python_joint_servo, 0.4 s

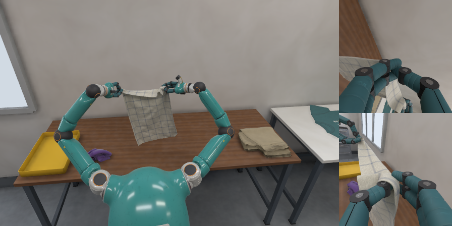R joints 136 83 -44 90 117 -59 76, 554 -138 1302, 57 80 -20, 82 -52 24, 0, tips 0 -5 145, 12 2 147, -12 1 146. L joints 147 75 -45 95 -93 82 33, 548 137 1304, 81 -46 -37, 32 -19 93, 0, tips 0 1 143, 12 2 144, -12 0 145. Torso joints 296. Base. Camera -694 -25 1877, 85 -10 -52, -11 -99 0
right.servo_j([2.373, 1.448, -0.774, 1.575, 2.034, -1.026, 1.327])
right.gripper.move(0.000)
right.move_thumb(0.000, -0.005, 0.145)
right.move_index(0.012, 0.002, 0.147)
right.move_middle(-0.012, 0.001, 0.146)
left.servo_j([2.573, 1.305, -0.792, 1.662, -1.617, 1.424, 0.569])
left.gripper.move(0.000)
left.move_thumb(0.000, 0.001, 0.143)
left.move_index(0.012, 0.002, 0.144)
left.move_middle(-0.012, 0.000, 0.145)
torso.move(0.296)
base.move(0.000, 0.000, 0.000)

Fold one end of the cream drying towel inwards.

right.servo_j([2.356, 1.489, -0.760, 1.647, 2.019, -0.989, 1.344])
right.move_thumb(0.000, 0.019, 0.129)
right.move_index(0.012, -0.019, 0.134)
right.move_middle(-0.012, -0.020, 0.135)
left.servo_j([2.558, 1.334, -0.768, 1.713, -1.606, 1.402, 0.590])
left.move_thumb(0.000, -0.019, 0.130)
left.move_index(0.012, 0.015, 0.135)
left.move_middle(-0.012, 0.017, 0.136)
